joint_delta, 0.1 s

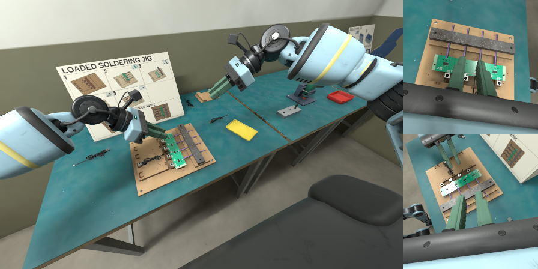R joints 129 59 -86 93 -52 62 -48, 579 -225 218, 19 74 -65, 97 -25 1, 17. L joints 115 25 -84 84 -71 53 -38, 578 -30 105, 2 -72 -69, -100 -3 0, 19. Torso joints 326. Base. Head -23 46. Camera 214 -30 448, 64 -27 -72, -38 -92 0

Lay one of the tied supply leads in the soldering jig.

R500500500500501500499500 L500499500500500500500500 B513467489
